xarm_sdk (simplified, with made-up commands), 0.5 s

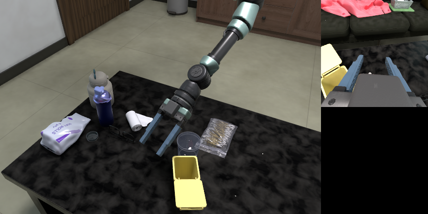R 542 -239 178, 42 -73 -54, -87 -50 0, 56. Camera 1001 -361 735, -72 23 -66, 30 95 0
arm.set_servo_cartesian([542.0, -239.3, 177.9, -179.5, -57.6, -60.7])
arm.set_gripper_position(595)

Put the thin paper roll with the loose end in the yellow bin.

arm.set_servo_cartesian([467.5, -242.7, 156.4, -180.5, -53.9, -97.2])
